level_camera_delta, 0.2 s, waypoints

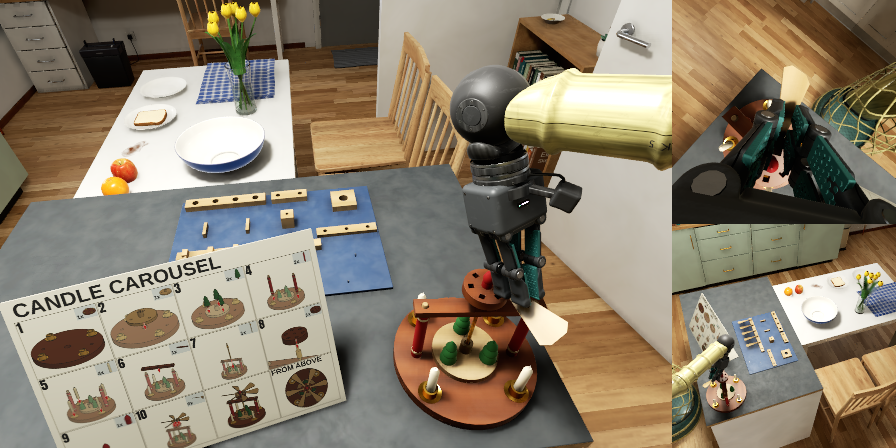R 219 438 341, 24 89 -39, -87 1 -50, 11. Base. Camera 698, -2 69 73, 100 4 0

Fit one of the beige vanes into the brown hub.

R500505500500500500498 B500500500
